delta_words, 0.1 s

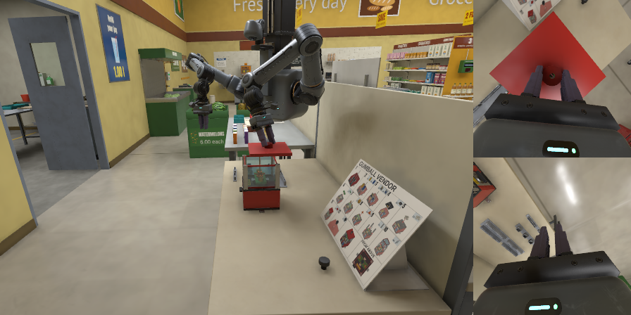R -191 298 1452, 0 100 0, -94 0 34, 16. L 128 307 1112, 27 89 -36, -80 0 -61, 37. Base. Camera 631, -1 32 95, 100 3 0

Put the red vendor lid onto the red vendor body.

R right 0 tipaway 0 L left 21 down 3 away 45 tipaway 0 close 10 B500500500
